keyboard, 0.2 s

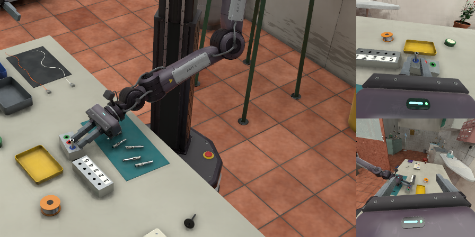R -464 871 1475, 69 17 -70, -68 -20 -71, 110. L -226 1166 1294, -72 34 -61, -64 0 77, 23. Camera 1214, 4 63 77, 100 -6 0

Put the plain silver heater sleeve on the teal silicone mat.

L> a6 f1 s6
